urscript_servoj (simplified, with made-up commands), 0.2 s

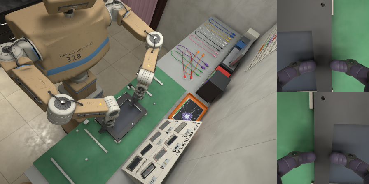R joints 89 5 -109 73 -71 3 69, 422 -116 31, 0 0 -100, 0 100 0, 21, tips 0 -19 130, 0 18 131. L joints 89 8 -110 75 -71 3 69, 423 133 30, 0 0 -100, -1 100 0, 21, tips 0 19 129, 0 -18 131. Torso joints 555. Base. Camera 602 -348 1012, -19 48 -85, 73 65 21
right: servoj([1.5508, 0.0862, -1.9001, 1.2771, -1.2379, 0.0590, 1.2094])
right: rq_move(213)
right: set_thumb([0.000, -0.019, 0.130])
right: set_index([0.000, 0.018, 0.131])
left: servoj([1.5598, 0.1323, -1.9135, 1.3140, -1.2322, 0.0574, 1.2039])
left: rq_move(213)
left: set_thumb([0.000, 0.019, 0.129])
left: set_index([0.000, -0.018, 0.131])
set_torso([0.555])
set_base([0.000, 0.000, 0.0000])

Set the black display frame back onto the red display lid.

right: servoj([1.5349, 0.0835, -1.9084, 1.2603, -1.2250, 0.0520, 1.1985])
right: rq_move(242)
right: set_thumb([0.000, -0.016, 0.128])
right: set_index([0.000, 0.010, 0.127])
left: servoj([1.5415, 0.1239, -1.9227, 1.2906, -1.2186, 0.0507, 1.1912])
left: rq_move(242)
left: set_thumb([0.000, 0.016, 0.128])
left: set_index([0.000, -0.011, 0.128])
set_base([0.000, 0.000, 0.0001])
